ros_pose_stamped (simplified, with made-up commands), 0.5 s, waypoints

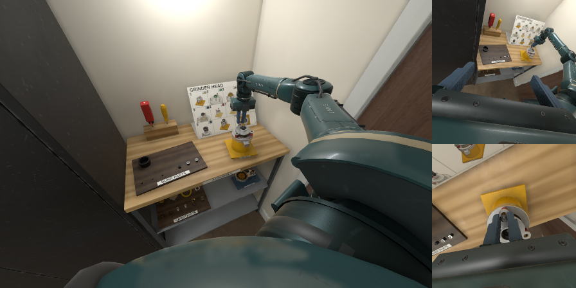R 520 -551 158, 0 0 -100, -45 -89 0, 15. L 295 182 587, 54 -59 -60, -60 -77 21, 110. Base. Head -38 42. Camera 95 -52 573, 58 -46 -67, -62 -78 0
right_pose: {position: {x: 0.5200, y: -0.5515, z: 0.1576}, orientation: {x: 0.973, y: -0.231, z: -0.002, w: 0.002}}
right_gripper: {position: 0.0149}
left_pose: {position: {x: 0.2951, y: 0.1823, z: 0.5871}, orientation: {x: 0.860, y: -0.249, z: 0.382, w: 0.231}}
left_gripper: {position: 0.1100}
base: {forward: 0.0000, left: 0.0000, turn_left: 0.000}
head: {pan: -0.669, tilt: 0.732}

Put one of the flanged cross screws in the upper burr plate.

right_pose: {position: {x: 0.5192, y: -0.5511, z: 0.1464}, orientation: {x: 0.973, y: -0.231, z: -0.002, w: 0.002}}
right_gripper: {position: 0.0101}
base: {forward: 0.0002, left: 0.0002, turn_left: 0.001}
